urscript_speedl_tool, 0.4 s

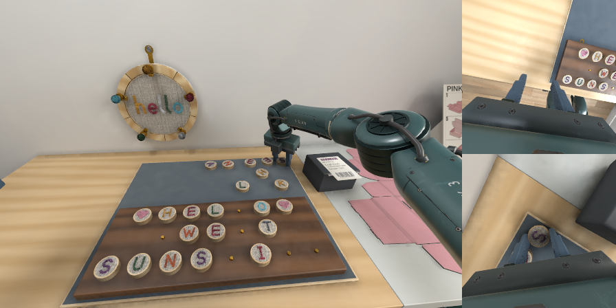R 190 388 578, 21 96 21, 75 -2 -66, 41. L -383 183 207, -1 99 14, 100 0 7, 50. Base. Camera 413, 0 53 85, 100 0 0

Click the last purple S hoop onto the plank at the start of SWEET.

speedl(in_tool([0.013, 0.001, -0.052, 0.00, 0.00, 0.00]), a=5) # right
rq_move(184) # right
speedl(in_tool([0.000, 0.000, 0.000, 0.00, 0.00, 0.00]), a=5) # left
rq_move(140) # left
set_base([0.000, 0.000, 0.000])
